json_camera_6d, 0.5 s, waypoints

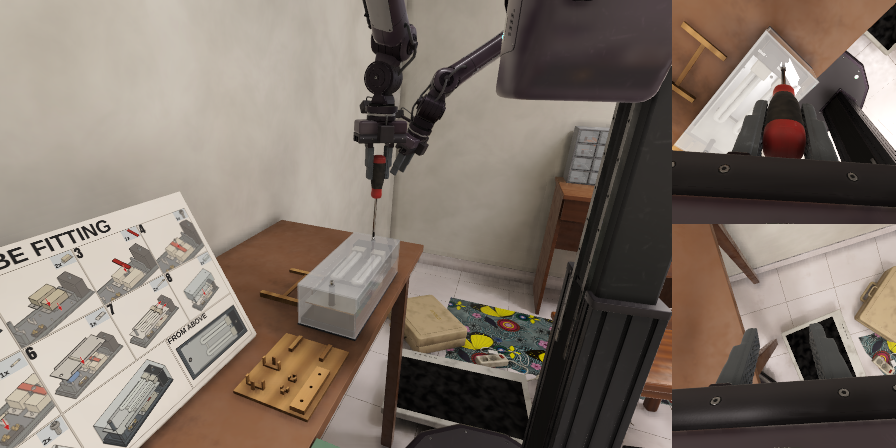R 197 -173 1194, -36 76 55, 58 -27 76, 46. L 97 -118 884, -2 94 35, 97 -6 23, 29. Base. Camera 454, 2 -94 -35
{"right": {"position": [0.197, -0.173, 1.194], "rotation": [-0.729, -0.592, 0.344, 0.584, -0.274, 0.764], "gripper": 0.046}, "left": {"position": [0.097, -0.118, 0.884], "rotation": [-0.242, -0.346, 0.906, 0.970, -0.064, 0.234], "gripper": 0.029}, "base": [0.000, 0.000, 0.000]}

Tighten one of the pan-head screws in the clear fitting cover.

{"right": {"position": [0.197, -0.173, 1.194], "rotation": [-0.729, -0.592, 0.344, 0.584, -0.274, 0.764], "gripper": 0.046}, "left": {"position": [0.098, -0.114, 0.882], "rotation": [0.709, -0.237, 0.665, 0.705, 0.266, -0.657], "gripper": 0.020}, "base": [0.000, 0.000, 0.000]}
